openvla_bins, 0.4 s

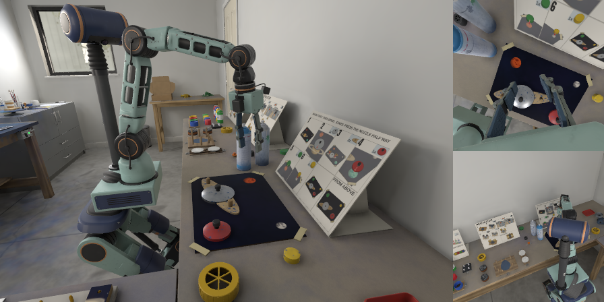R 80 -25 793, 12 89 44, 73 22 -65, 60. Base. Camera 1256, -3 -94 -34

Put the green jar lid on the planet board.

161 87 184 136 113 116 119 128 128 128
